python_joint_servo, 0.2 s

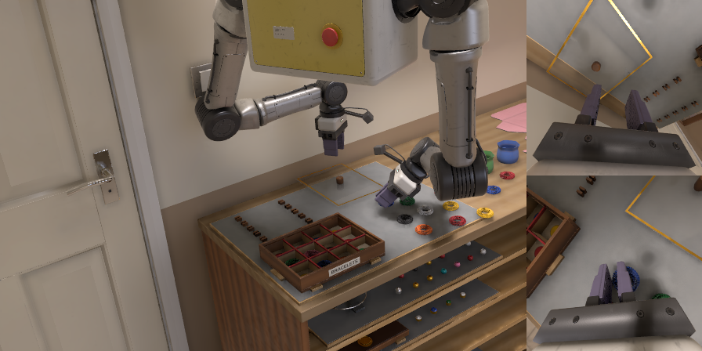R joints 0 4 -37 80 48 -73 91, 271 46 60, -28 62 -73, 91 41 0, 13. L joints -4 28 -26 112 23 -95 -45, 329 234 150, 0 0 -100, -98 -21 0, 40. Torso joints 603. Base. Camera -1022 -697 864, 67 60 -43, 63 -77 -11
right.servo_j([0.007, 0.074, -0.646, 1.398, 0.833, -1.278, 1.580])
right.gripper.move(0.013)
left.servo_j([-0.062, 0.490, -0.450, 1.955, 0.410, -1.663, -0.792])
left.gripper.move(0.040)
torso.move(0.603)
base.move(0.000, 0.000, 0.000)

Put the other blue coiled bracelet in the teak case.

right.servo_j([-0.062, 0.084, -0.672, 1.556, 0.779, -1.351, 1.704])
right.gripper.move(0.007)
left.servo_j([-0.064, 0.490, -0.450, 1.956, 0.409, -1.662, -0.792])
